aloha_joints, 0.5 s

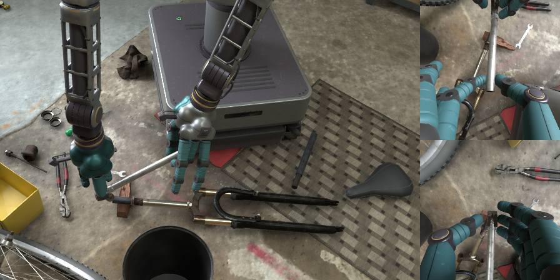R joints 41 101 -14 52 -12 14 145, 499 -519 163, -1 -1 -100, -99 -17 1, 35, tips 0 -33 232, 37 30 234, 0 31 235, -37 30 235. L joints -18 116 -3 68 -18 -9 47, 465 -272 227, 7 -36 -93, -99 -17 -1, 14, tips 0 24 231, 37 -126 232, 0 -18 234, -37 -124 232. Torso joints 23. Camera 1372 -421 1402, -62 18 -76, 20 98 7
[-0.318, 2.025, -0.053, 1.187, -0.312, -0.155, 0.812, 0.07, 0.000, 0.024, 0.231, 0.037, -0.126, 0.232, 0.000, -0.018, 0.234, -0.037, -0.124, 0.232, 0.712, 1.767, -0.243, 0.914, -0.210, 0.246, 2.535, 0.17, 0.000, -0.033, 0.232, 0.037, 0.030, 0.234, 0.000, 0.031, 0.235, -0.037, 0.030, 0.235, 0.023]

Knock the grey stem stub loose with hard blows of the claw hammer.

[-0.315, 2.023, -0.052, 1.190, -0.314, -0.156, 0.811, 0.00, 0.000, 0.007, 0.224, 0.037, -0.126, 0.232, 0.000, 0.010, 0.221, -0.037, -0.125, 0.232, 0.816, 1.896, -0.130, 0.651, -0.224, 0.407, 2.408, 0.17, 0.000, -0.033, 0.232, 0.037, 0.030, 0.234, 0.000, 0.030, 0.234, -0.037, 0.030, 0.235, 0.022]
